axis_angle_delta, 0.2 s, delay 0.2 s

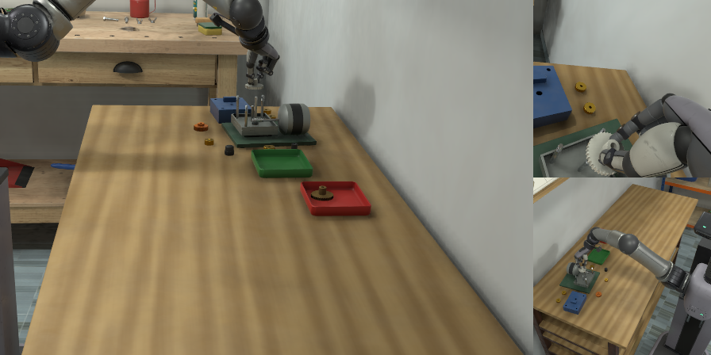R 170 -635 134, 20 20 -96, 70 -71 -1, 2, tips 13 29 105, 13 50 106, 6 38 53, -8 36 47. Base. Camera -1633 -618 549, 94 -3 -34, -1 -100 4

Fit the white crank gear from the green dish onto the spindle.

position: 0.4 0.1 -1.5; rotation: 0.21 -0.02 0.98 0.5; gripper: 0.0; thumb: 0.1 1.0 -0.3; index: 0.1 -1.0 -0.3; middle: 0.0 0.0 0.0; ring: 0.0 0.0 0.0
base: 0.0 0.0 0.0
